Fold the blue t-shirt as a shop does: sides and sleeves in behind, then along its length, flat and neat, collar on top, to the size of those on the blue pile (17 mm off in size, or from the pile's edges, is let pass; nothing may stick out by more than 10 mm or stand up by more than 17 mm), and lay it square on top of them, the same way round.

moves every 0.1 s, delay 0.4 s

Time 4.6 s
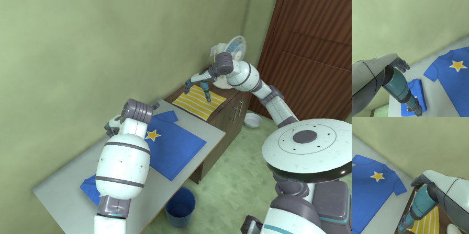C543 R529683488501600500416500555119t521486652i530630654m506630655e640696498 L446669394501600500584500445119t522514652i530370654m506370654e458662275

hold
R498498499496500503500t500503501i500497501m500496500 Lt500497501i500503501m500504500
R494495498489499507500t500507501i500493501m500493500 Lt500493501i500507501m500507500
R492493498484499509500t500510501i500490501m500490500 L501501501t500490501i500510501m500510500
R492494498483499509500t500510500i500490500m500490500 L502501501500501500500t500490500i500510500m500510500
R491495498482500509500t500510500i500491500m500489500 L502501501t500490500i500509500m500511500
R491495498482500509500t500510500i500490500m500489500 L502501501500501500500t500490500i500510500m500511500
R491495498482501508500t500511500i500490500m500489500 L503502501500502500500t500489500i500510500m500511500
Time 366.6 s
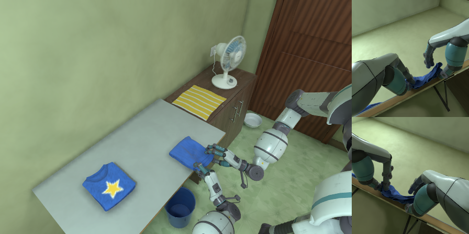C543 R546741425414533538470406514037t521536653i530592654m506596654e664679465 L527741403447532578519595474003t512448650i529439654m506410652e502687278

Rt500502500i500496500m500495500
Rt500502500i500496500m500495500
Rt500502500i500496500m499495500
Rt500503500i500496500m499495500
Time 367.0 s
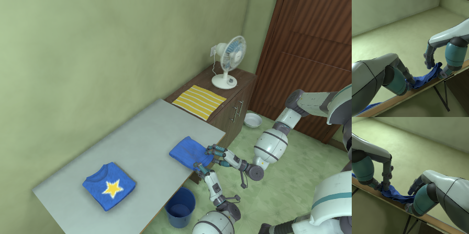C543 R546742425414533538470406514031t521537653i529586654m506589654e664679465 L527741403447532578519595474003t512448650i529439654m506410652e502687278

Rt500503500i500496500m500495500
Rt500503500i500496500m500495500
Rt500503500i500496500m500495500
Rt500503500i500496500m500495500
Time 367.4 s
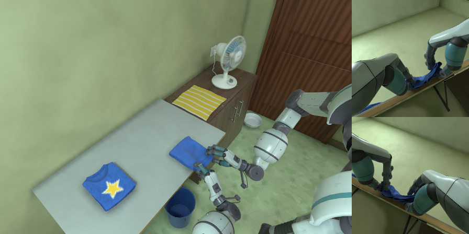C543 R546742425414533538470406514023t521539653i529581654m506583654e664679465 L527741403447532578519595474003t512448650i529439654m506410652e502687278

Rt500504500i500495500m500495500
Rt500504500i500495500m500495500
Rt500504500i500495500m500494500
Rt499505500i500494500m500494500
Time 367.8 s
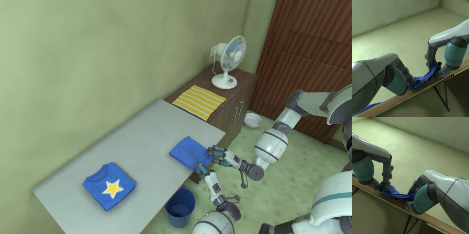C543 R546742425414533538470406514014t522543653i529576654m506577655e664679465 L527741403447532578519595474003t512448650i529439654m506410652e502687278

Rt499506499i500493499m500493499
Rt500502499i500492499m500492499
Ri500496499m500492499
Rt500512496i500492497m501495497
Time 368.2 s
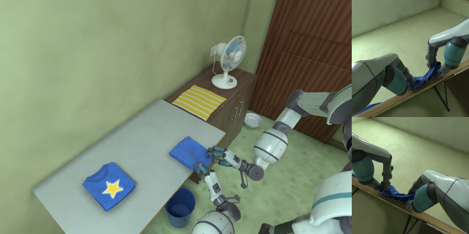C543 R546741425414533538470406514007t522545654i529572655m505572656e664679465 L527741403447532578519595474003t512448650i529439654m506410652e502687278

Rt502526492i500485494m501492495
Rt503536486i499479491m501489493
Rt503536485i499477490m501487493
hold
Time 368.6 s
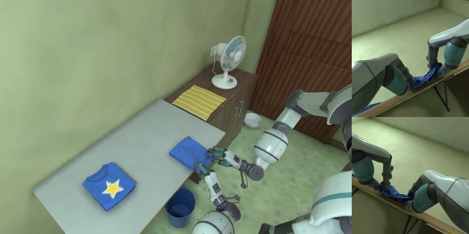C543 R546741425414533538470406514006t522542654i530569656m505567657e664679465 L527741403447532578519595474003t512448650i529439654m506410652e502687278

hold
Ri493480491
Ri491482491
hold
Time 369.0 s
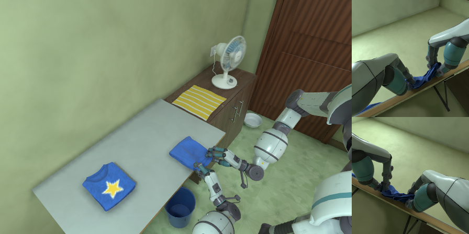C543 R546741425414533538470406514002t522545654i534568655m505568656e664679465 L527741403447532578519595474003t512448650i529439654m506410652e502687278

Ri494480491
hold
hold
hold
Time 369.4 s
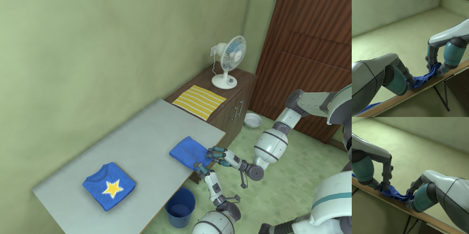C543 R546741425414533538470406514001t520546654i532567655m505568656e664679465 L527741403447532578519595474003t512448650i529439654m506410652e502687278

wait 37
Lt512477491i499519491m500501500
Lt510494498i500502498m500501501
Lt509516502i500482500
Lt509526503i500474501m500500502
Lt508528503i499475500m500500501
Lt502515501i500486500
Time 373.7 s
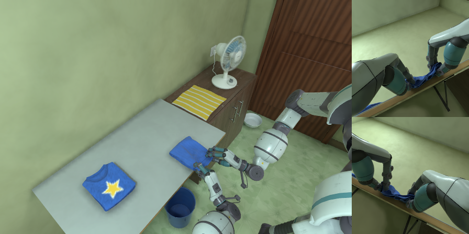C543 R546741425414533538470406514001t520546654i531567655m505568655e664679465 L527741403447532578519595474003t512447650i530439654m506410653e502687278

Lt500504500i500496499
hold
Li500501500
hold
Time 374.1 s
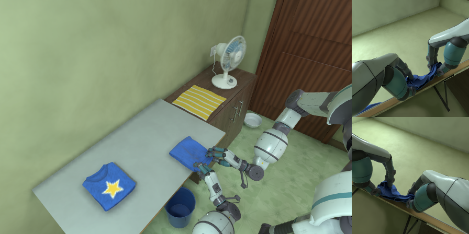C543 R546741425414533538470406514001t520546654i531567655m505568655e664679465 L527741403447532578519595474037t521470653i530415655m506410654e502687278

hold
Lt500499500
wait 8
Lt500497500i500503500m500503500
L499500500t500495500i500505500m500505500
Li500505500m500505500
Lt499496500i500505500m500505500
Lt499496500i500505500m500505500
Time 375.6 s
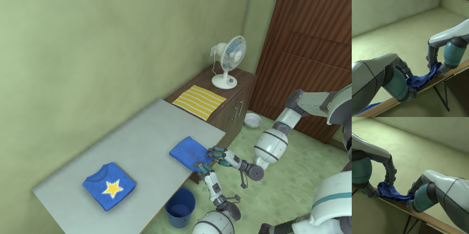C543 R546741425414533538470406514001t520546654i531567655m505568655e664679465 L527741403447532578519595474042t522473653i530411655m506411654e502687278

Li500505500m500505500
Lt500496500i500505500m500505500
Lt500496500i500505500m500505500
Lt500496500i500505500m500505500
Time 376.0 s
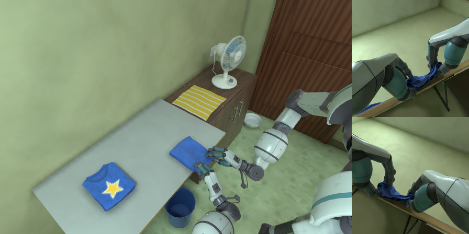C543 R546741425414533538470406514001t520546654i531567655m505568655e664679465 L527741403447532578519595474030t521468653i530418655m506417654e502687278

Lt500496500i500505500m500505500
Lt500496500i500505500m500505500
Lt500496500i500505500m500506500
Lt500495500i500506500m500506500
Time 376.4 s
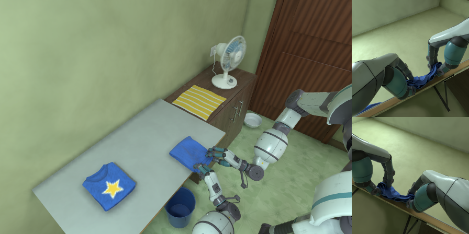C543 R546741425414533538470406514001t520546654i531567655m505568655e664679465 L527741403447532578519595474019t521463653i530424655m506423655e502687278

Lt500495500i500506500m500506500
Lt500495500i500506500m500507499
Lt500494500i500507499m500507499
Lt500493500m500507499
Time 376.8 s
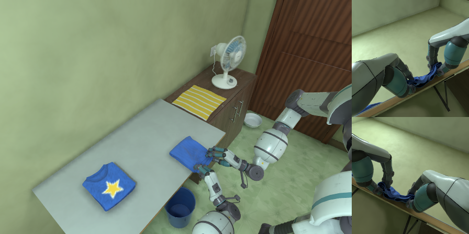C543 R546741425414533538470406514001t520546654i531567655m505568655e664679465 L527741403447532578519595474009t522459653i530430655m506429655e502687278

Lt501486496i500511496m501506497
Lt502473490i499519492m501510494
Lt504462484i498526489m501514493
hold
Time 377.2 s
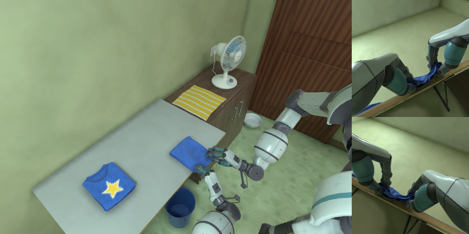C543 R546741425414533538470406514001t520546654i531567655m505568655e664679465 L527741403447532578519595474002t521457655i530434656m505434656e502687278

Lt504464485m502513494
L499501499
hold
L499501499
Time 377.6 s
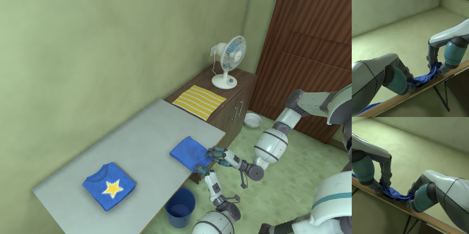C543 R546741425414533538470406514001t520546654i531567655m505568655e664679465 L527741403447532578519595474000t521455654i531437655m504437655e502687278

L499501499
L498500499
hold
hold
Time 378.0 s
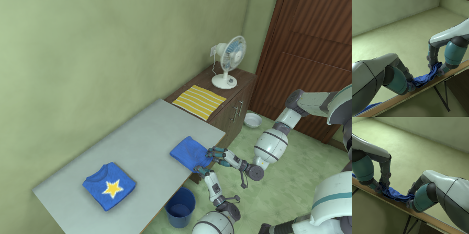C543 R546741425414533538470406514001t520546654i531567655m505568655e664679465 L527741403447532578519595474000t521455654i530437655m505438655e502687278

L499501499
hold
hold
hold
hold
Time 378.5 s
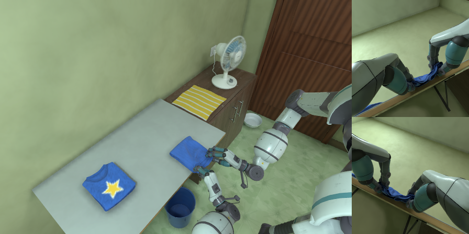C543 R546741425414533538470406514001t520546654i531567655m505568655e664679465 L527741402447532578519595474000t521455654i530437655m505438655e501687277

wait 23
R499499500 L499500500
L499499500499500499500
R499497500499500499500 L499497501
R500495500499500498500 L499495501499500498500
R499493501498500498500 L499493501498500498500
R499492501498500498500e500492506 L499492501498500498500
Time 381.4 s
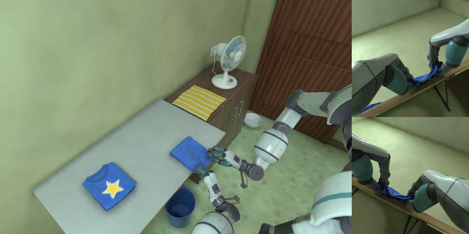C543 R546741425414533538470406514001t520546654i531567655m505568655e664679465 L526741402447533578519595474000t521455654i530437655m505438655e501686277

R499490500498499497500 L499490501498500497500
R498490501497500497500 L499490501497500497500
R498488502497500497500 L498488502497500496500e493490498
R498488502497500496500 L498488502497500496500e492489498
